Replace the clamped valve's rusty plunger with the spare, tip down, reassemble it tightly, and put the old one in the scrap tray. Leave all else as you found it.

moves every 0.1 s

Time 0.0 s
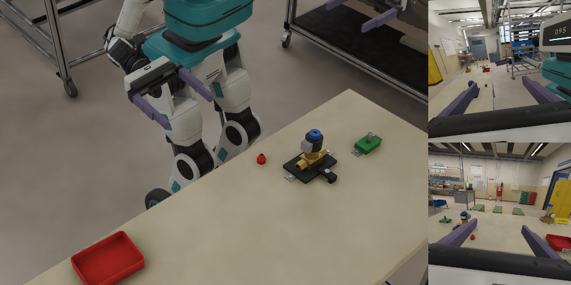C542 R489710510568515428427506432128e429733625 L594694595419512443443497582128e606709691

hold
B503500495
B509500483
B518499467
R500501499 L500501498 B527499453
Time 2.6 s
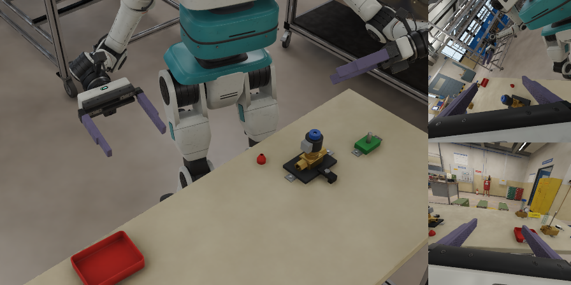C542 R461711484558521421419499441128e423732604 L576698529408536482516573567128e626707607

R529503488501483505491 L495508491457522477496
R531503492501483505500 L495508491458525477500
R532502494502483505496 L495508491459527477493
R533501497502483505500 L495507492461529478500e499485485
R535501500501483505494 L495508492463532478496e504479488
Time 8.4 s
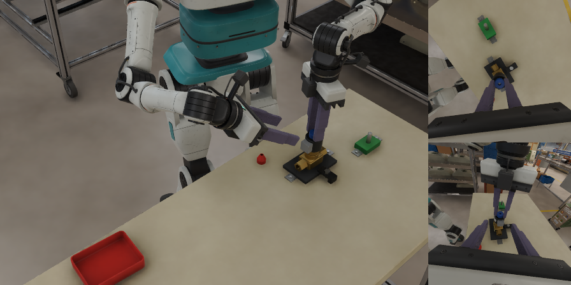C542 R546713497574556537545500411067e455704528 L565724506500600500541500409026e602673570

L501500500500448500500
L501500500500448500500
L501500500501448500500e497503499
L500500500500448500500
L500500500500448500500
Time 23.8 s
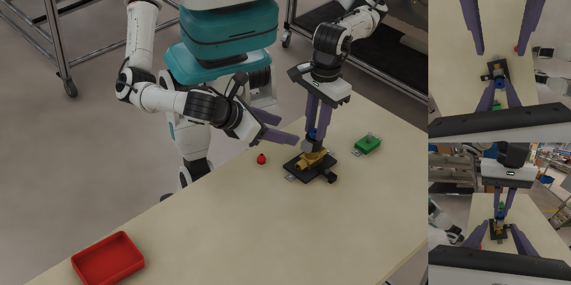C542 R546713497574556537545500411067e455705528 L565724506500600500441500581026e600676570

L500500500500500500500
L500500500500500500510
L500500500500500500509
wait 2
L500500500500504500500
L500500500500523500500
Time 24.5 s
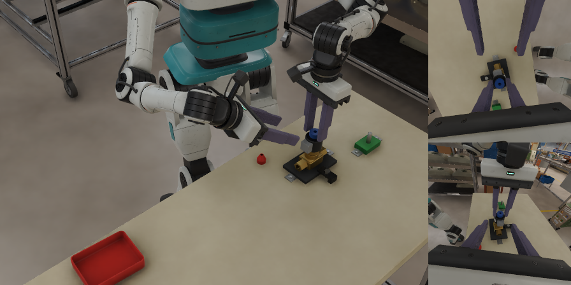C542 R546713497574556537545500411067e455705528 L565724506500600500443500582035e600676570

L501500500500544500500e504493501
L500500500500553500500
L500499500500554500500
L500500500500554500500
L500500500500554500500
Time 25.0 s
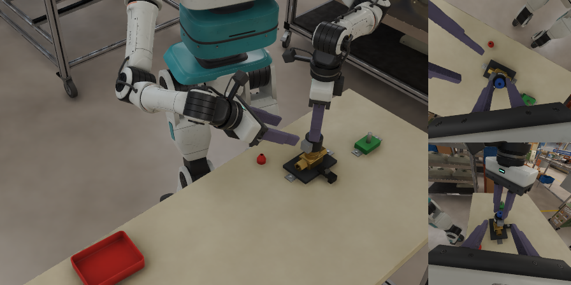C542 R546713497574556537545500411067e455704528 L565724506500600500533500594035e602674570

L500500500500555500500e502495500
L500500500500555500500
L500500500500554500500
L500500500500554500500
L500500500500555500500e502493500
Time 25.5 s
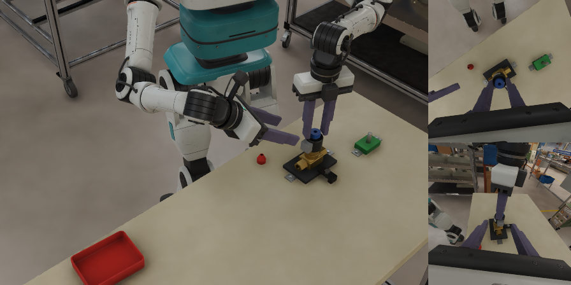C542 R546713497574556537545500411067e455705528 L565724506500600500598500518035e603672570

L500500500500555500500
L500499500500554500500
L500500500500554500500
L500500500500555500500
L500500500500555500500
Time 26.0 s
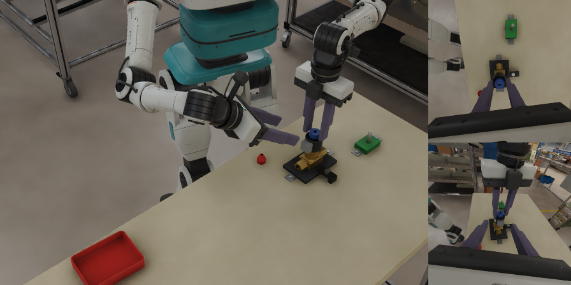C542 R546713497574556537545500411067e455704528 L565724506500600500565500424035e603670570

L500500500500554500500e501494500
L500500500500554500500
L501500500499555500500
L500500500499555500500
L500500500500554500500
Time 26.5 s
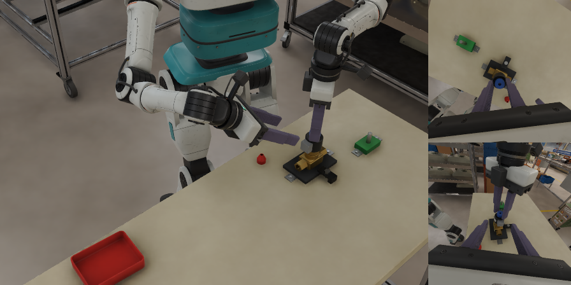C542 R546713497574556537545500411067e455705528 L565724506500600500466500406035e604668570

L500500499500554500500e500495500
L500500500500555500500
L500500500499551500500
L500500500499531500500
L500500500500510500500
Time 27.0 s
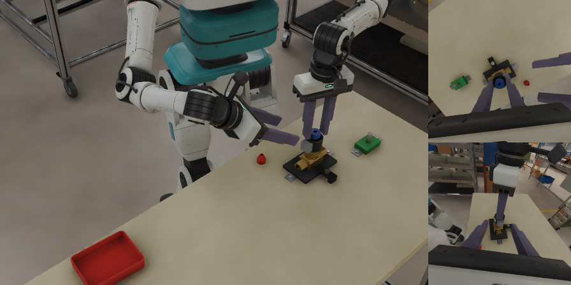C542 R546713497574556537545500411067e455705528 L565724506500600500405500467035e604667570

hold
L500500500500500500480
hold
hold
hold
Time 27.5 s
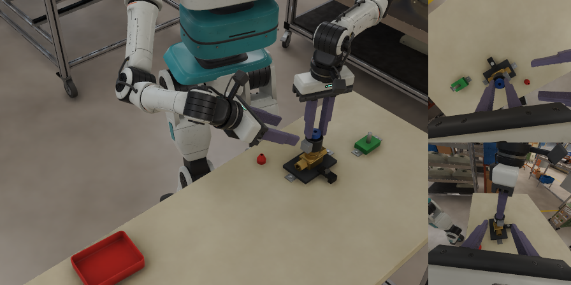C542 R546713497574556537545500411067e455705528 L565724506500600500405500469026e604667570

L500500500500496500500
L500500500500477500500
L500500500500456500500
L500500500500447500500e500500500
L500500500500446500500
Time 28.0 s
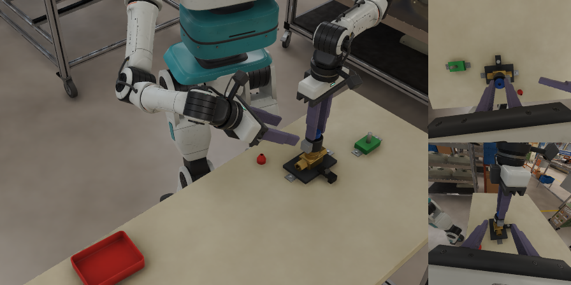C542 R546713497574556537545500411067e455704528 L565724506500600500436500423026e604667570

L500500500500445500500
L500500500500445500500
L500500500500446500500e500500500
L500500500500446500500
L500500500500445500500
